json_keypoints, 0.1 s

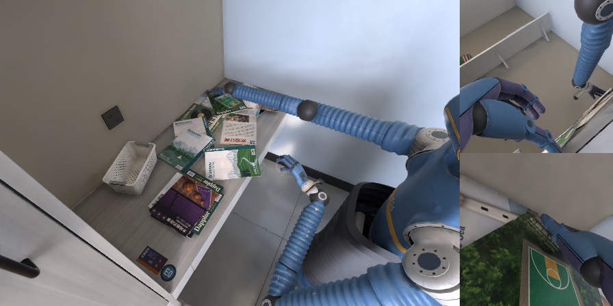R 1140 -490 741, 16 -13 -98, 77 -60 21, 31, tips 62 120 84, 27 161 111, 4 172 118, -18 160 116. L 552 -110 797, 86 -31 -40, -38 14 -91, 53, tips 15 -7 144, 23 -75 142, 6 -75 142, -10 -75 137. Camera 433 611 1643, 34 -58 -74, -87 -50 -1
{"right": {"points": [1120.9, -474.2, 858.6, 1120.6, -474.2, 735.9, 1160.2, -505.0, 746.5], "thumb": [62.0, 120.3, 83.8], "index": [27.2, 160.7, 111.0], "middle": [4.3, 172.5, 117.8], "ring": [-17.9, 159.7, 116.4]}, "left": {"points": [448.9, -72.4, 845.0, 538.4, -104.6, 763.3, 565.9, -114.7, 829.7], "thumb": [14.8, -7.3, 143.9], "index": [23.3, -75.2, 142.2], "middle": [6.4, -74.6, 142.1], "ring": [-10.3, -75.3, 137.3]}}

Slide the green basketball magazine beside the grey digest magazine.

{"right": {"points": [1120.6, -474.0, 852.1, 1120.3, -474.0, 729.4, 1159.9, -504.8, 740.1], "thumb": [62.0, 120.4, 83.8], "index": [27.3, 160.4, 111.2], "ring": [-18.4, 162.9, 111.9]}, "left": {"points": [448.9, -72.4, 845.0, 538.4, -104.5, 763.4, 565.9, -114.7, 829.7], "thumb": [14.8, -7.9, 144.2], "index": [23.2, -75.3, 142.2], "middle": [6.3, -74.4, 142.0], "ring": [-10.8, -74.9, 137.3]}}
